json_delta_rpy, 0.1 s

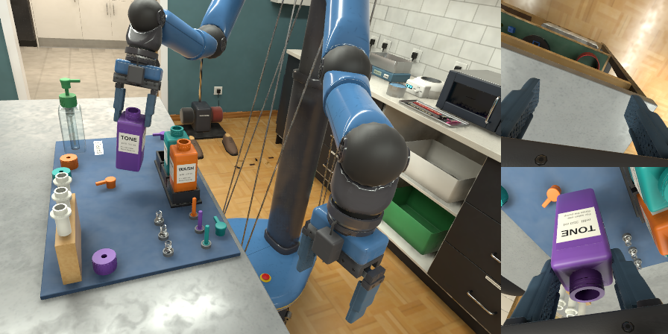R 603 149 207, 26 22 -94, -86 50 -12, 55. L 491 680 137, 0 0 -100, 0 100 0, 94. Base. Camera 830 881 532, -54 -68 -50, -82 57 12

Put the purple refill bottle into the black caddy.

{"right": {"position": {"x": -17.2, "y": -19.9, "z": 7.1}, "rotation": {"roll": -0.9, "pitch": -0.4, "yaw": 2.4}, "grip": 0.52}}
